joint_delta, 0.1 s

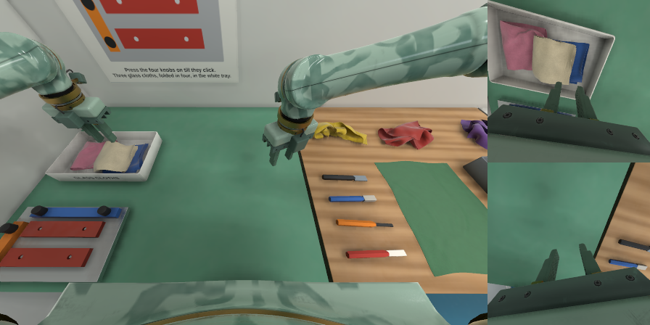R joints 123 28 -116 114 125 -81 78, 435 -103 931, 0 1 -100, 42 -91 -1, 40. L joints 99 67 -87 95 125 -112 65, 506 409 937, 1 2 -100, 0 -100 -2, 28. Torso joints 264. Base. Head 0 55. Camera 169 0 1288, 57 0 -82, 0 -100 0

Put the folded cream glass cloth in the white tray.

L535499502486553449515500 B500500500 E499500
